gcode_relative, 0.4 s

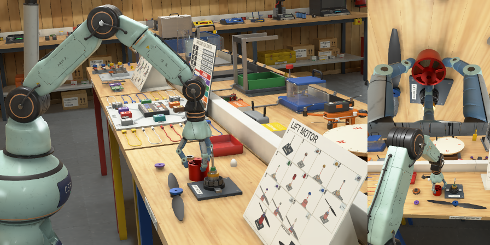R 528 -31 50, -1 0 -100, 99 -14 -1, 62, tips 0 -39 146, 34 20 146, -33 19 146. Base. Camera 602 -1868 662, -6 97 -25, 100 5 -6

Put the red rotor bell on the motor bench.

G91 G1 X0.1 Y-0.1 Z5.7 A0.0 B0.0 C0.0 S69.4
M100 (thumb) 0.0 -22.0 4.5
M100 (index) 24.4 15.9 7.1
M100 (middle) -23.8 14.0 6.9
